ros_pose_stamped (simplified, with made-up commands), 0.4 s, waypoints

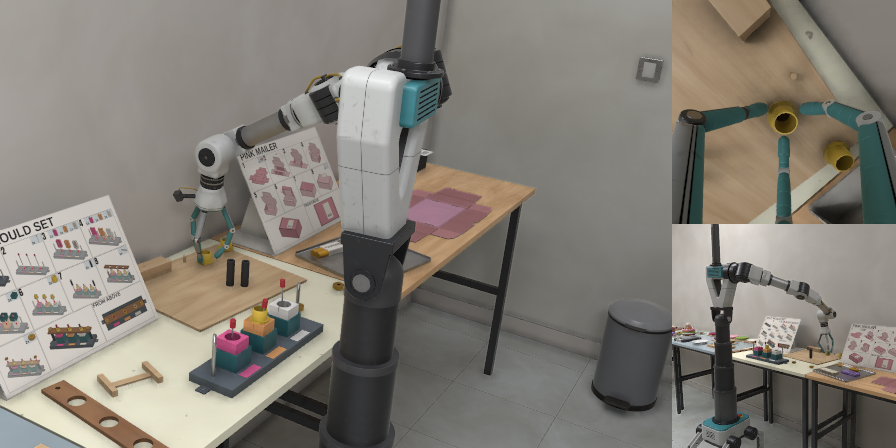R 620 -496 836, 11 -9 -99, 12 -99 11, 45, tips 0 -29 200, 25 14 200, -25 14 200. Base. Camera -386 1265 1705, 32 -88 -35, -92 -38 9
pose: {position: {x: 0.6200, y: -0.4960, z: 0.8359}, orientation: {x: 0.995, y: 0.063, z: 0.052, w: 0.051}}
gripper: {position: 0.0448}
thumb: {thumb_x: 0.0000, thumb_y: -0.0287, thumb_z: 0.1999}
index: {index_x: 0.0246, index_y: 0.0142, index_z: 0.2000}
middle: {middle_x: -0.0253, middle_y: 0.0145, middle_z: 0.1999}
base: {forward: 0.0000, left: 0.0000, turn_left: 0.000}

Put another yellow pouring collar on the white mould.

pose: {position: {x: 0.6196, y: -0.4963, z: 0.8348}, orientation: {x: 0.995, y: 0.062, z: 0.052, w: 0.051}}
gripper: {position: 0.0290}
thumb: {thumb_x: 0.0000, thumb_y: -0.0192, thumb_z: 0.1998}
index: {index_x: 0.0172, index_y: 0.0098, index_z: 0.2000}
middle: {middle_x: -0.0174, middle_y: 0.0097, middle_z: 0.1999}
base: {forward: 0.0001, left: 0.0000, turn_left: 0.000}
